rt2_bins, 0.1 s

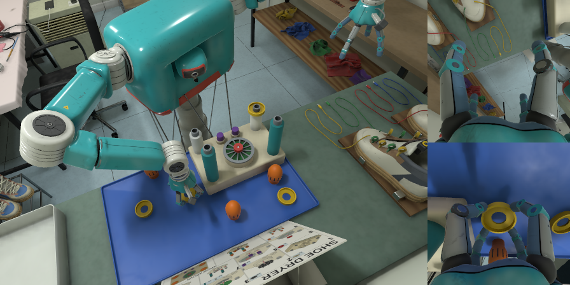R 368 -311 845, 0 0 -100, -90 -44 0, 54, tips 0 -34 123, 34 0 123, 0 34 123, -34 0 123. L 521 298 1145, 0 0 -100, 0 -100 0, 126, tips 0 73 123, 73 0 123, 0 -73 123, -73 0 123. Base. Camera 761 -469 1631, -48 37 -80, 70 71 -9

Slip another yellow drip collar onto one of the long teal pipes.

0 128 128 147 128 128 128 175 128 128 128 128 128 128 128 128 128 128 128 128 128 128 128 128 128 128 0 128 128 128 128 128 128 128 128 128 128 128 128 128 128 128
